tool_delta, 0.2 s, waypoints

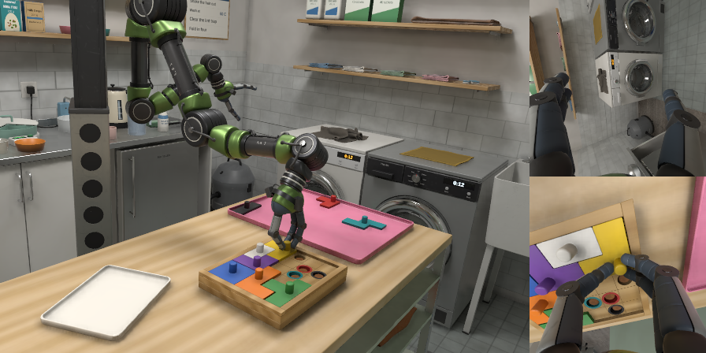R 88 485 1039, 5 100 3, 75 -6 66, 10, tips 0 -14 145, 12 13 146, -12 14 147. L -67 274 1992, 77 44 45, -38 90 -22, 126, tips 0 75 145, 12 -74 147, -12 -74 147. Base. Camera 548, 2 29 96, 100 -7 0

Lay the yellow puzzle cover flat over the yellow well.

R503501492500500501523t500488500i500513500m500510500 L500500500499500501500 B500500501
